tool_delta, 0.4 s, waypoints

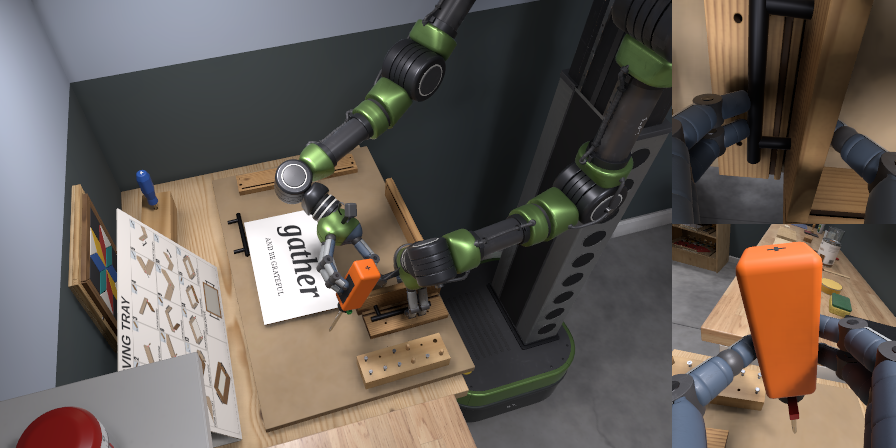R 13 869 581, 24 22 -94, -89 -34 -31, 35, tips 0 -25 144, 12 27 146, -12 27 146. L 129 1051 661, 0 100 -1, -30 1 95, 45, tips 0 30 145, 12 -31 145, -12 -32 146. Base. Camera 1951, -2 77 64, 100 3 0

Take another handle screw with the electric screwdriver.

R527505540481500534485t500535483i500467486m500467486 L498500506499499500485t500474492i500525492m500526493 B500500500
